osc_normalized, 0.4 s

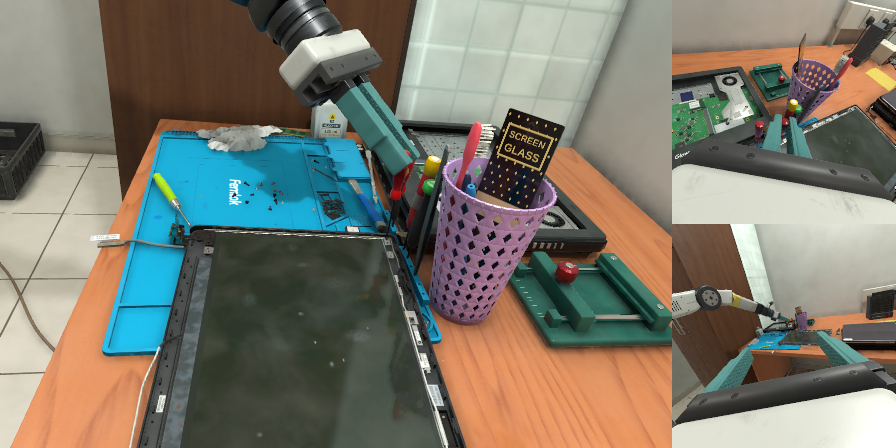R 562 -24 256, 30 95 -7, 95 -30 1, 110. L 802 691 115, 79 9 -60, 14 -99 3, 11. Camera 1042 243 343, -48 69 -54, 77 62 12

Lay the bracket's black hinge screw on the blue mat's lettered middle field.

[0.000, 0.000, 0.000, 0.000, 0.000, 0.000, -1.00, 0.005, -0.003, 0.000, 0.001, -0.002, 0.232, 1.00]
